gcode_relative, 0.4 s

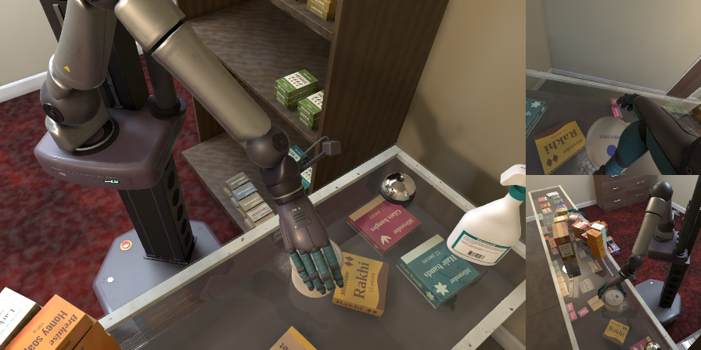R 256 563 97, -5 33 -94, 91 39 9, 96, tips 15 -23 117, 21 117 118, 4 117 119, -13 118 115, -28 115 94. Camera 640 510 760, -64 -11 -76, -17 99 0

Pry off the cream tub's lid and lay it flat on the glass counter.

G91 G1 X-4.3 Y-2.1 Z-12.2 A-0.1 B-1.7 C0.3 S96.0
M100 (thumb) 0.9 0.4 -0.2
